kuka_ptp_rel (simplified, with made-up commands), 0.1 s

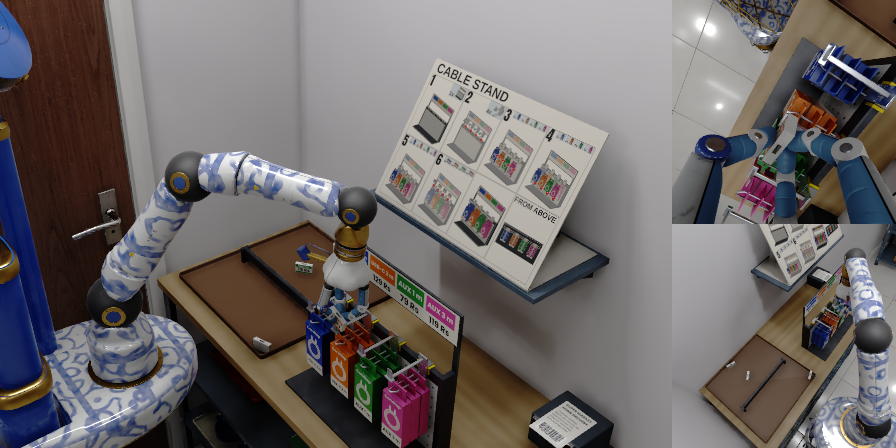R joints 28 27 -30 74 12 90 -56, 375 -346 270, -8 9 -99, 100 0 -8, 7, tips 0 -16 146, 8 6 143, -7 6 144. Torso joints 477. Base. Camera -404 -1342 1290, 51 67 -54, 79 -61 0

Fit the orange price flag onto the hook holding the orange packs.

GRIP(0.0)
